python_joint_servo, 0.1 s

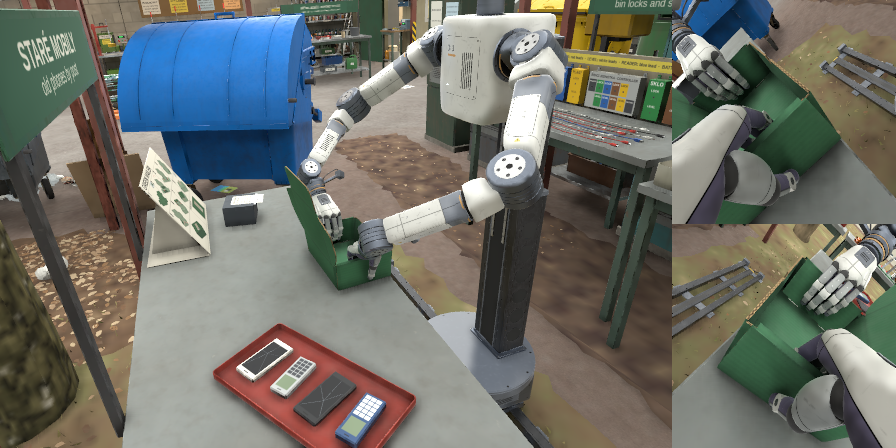R joints 52 30 -87 65 118 -49 -89, 504 -86 831, -2 14 -99, -13 98 14, 3, tips 16 41 123, 22 59 125, 4 59 125, -13 57 123, -28 59 109. L joints 43 39 -73 69 111 -57 -93, 486 163 830, -2 -13 -99, 15 98 -13, 32, tips 15 -41 124, 21 -89 125, 4 -87 125, -13 -83 121, -28 -79 110. Torso joints 851. Base. Camera 865 1117 1499, -26 -85 -45, -94 32 -6
right.servo_j([0.909, 0.529, -1.513, 1.137, 2.062, -0.847, -1.559])
right.gripper.move(0.003)
right.move_thumb(0.016, 0.041, 0.123)
right.move_index(0.022, 0.059, 0.125)
right.move_middle(0.004, 0.059, 0.125)
right.move_ring(-0.013, 0.057, 0.123)
right.move_little(-0.028, 0.059, 0.109)
left.servo_j([0.756, 0.673, -1.268, 1.204, 1.929, -0.991, -1.618])
left.gripper.move(0.032)
left.move_thumb(0.015, -0.041, 0.124)
left.move_index(0.021, -0.089, 0.125)
left.move_middle(0.004, -0.087, 0.125)
left.move_ring(-0.013, -0.083, 0.121)
left.move_little(-0.028, -0.079, 0.110)
torso.move(0.851)
base.move(0.000, 0.000, 0.000)

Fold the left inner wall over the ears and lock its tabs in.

right.servo_j([0.908, 0.530, -1.512, 1.138, 2.063, -0.846, -1.558])
right.gripper.move(0.000)
right.move_thumb(0.019, 0.073, 0.104)
right.move_index(0.020, 0.038, 0.115)
right.move_middle(0.005, 0.053, 0.123)
right.move_ring(-0.012, 0.050, 0.120)
right.move_little(-0.028, 0.058, 0.109)
left.servo_j([0.749, 0.673, -1.259, 1.202, 1.940, -0.993, -1.633])
left.gripper.move(0.000)
left.move_thumb(0.019, -0.072, 0.107)
left.move_index(0.021, -0.069, 0.124)
left.move_middle(0.004, -0.076, 0.123)
left.move_ring(-0.013, -0.079, 0.121)
left.move_little(-0.028, -0.085, 0.109)
